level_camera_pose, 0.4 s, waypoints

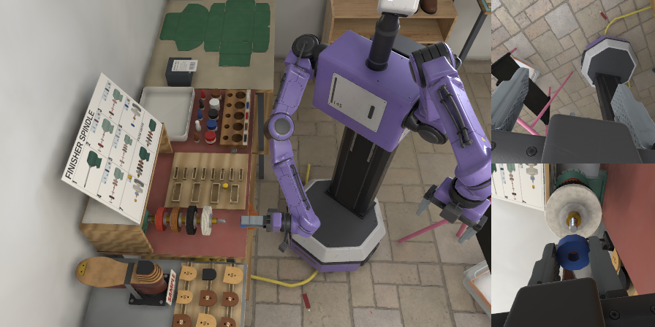R -48 1249 633, -100 0 5, 1 97 25, 35. L 420 854 422, 0 100 0, -73 0 69, 94. Camera 1347, -3 82 57, 100 4 0
R488812408400500505501597525035 L605714356500600500427500569094

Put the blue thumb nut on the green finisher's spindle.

R480812408400500505501597525023
